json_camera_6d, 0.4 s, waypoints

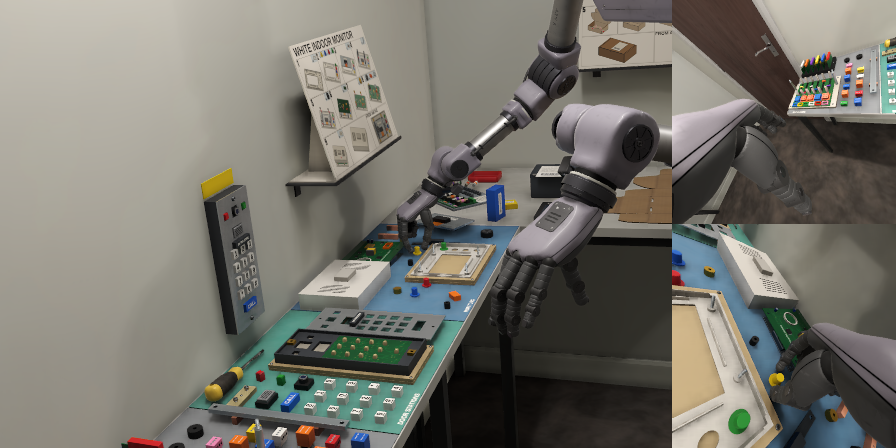R 201 55 2016, 11 95 30, -97 17 -17, 12, tips 15 28 125, 22 65 126, 5 44 74, -11 40 66, -27 38 59. L 250 102 986, 11 95 30, 93 -21 31, 96, tips 15 12 123, 26 -105 124, 5 -106 125, -16 -106 122, -40 -102 103. Base. Camera 706, -11 -95 -30
{"right": {"position": [0.201, 0.055, 2.016], "rotation": [0.211, 0.271, -0.939, -0.971, 0.169, -0.170], "gripper": 0.012, "thumb": [0.015, 0.028, 0.125], "index": [0.022, 0.065, 0.126], "middle": [0.005, 0.044, 0.074], "ring": [-0.011, 0.040, 0.066], "little": [-0.027, 0.038, 0.059]}, "left": {"position": [0.250, 0.102, 0.986], "rotation": [-0.361, -0.244, 0.900, 0.926, -0.210, 0.315], "gripper": 0.096, "thumb": [0.015, 0.012, 0.123], "index": [0.026, -0.105, 0.124], "middle": [0.005, -0.106, 0.125], "ring": [-0.016, -0.106, 0.122], "little": [-0.040, -0.102, 0.103]}, "base": [0.000, 0.000, 0.000]}

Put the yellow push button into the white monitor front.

{"right": {"position": [0.201, 0.055, 2.016], "rotation": [0.211, 0.272, -0.939, -0.971, 0.169, -0.169], "gripper": 0.003, "thumb": [0.015, 0.035, 0.125], "index": [0.022, 0.058, 0.126], "middle": [0.005, 0.044, 0.074], "ring": [-0.011, 0.040, 0.066], "little": [-0.027, 0.038, 0.059]}, "left": {"position": [0.250, 0.102, 0.986], "rotation": [-0.361, -0.244, 0.900, 0.926, -0.210, 0.315], "gripper": 0.096, "thumb": [0.015, 0.012, 0.123], "index": [0.026, -0.105, 0.124], "middle": [0.005, -0.106, 0.125], "ring": [-0.016, -0.106, 0.122], "little": [-0.040, -0.102, 0.103]}, "base": [0.000, 0.000, 0.000]}
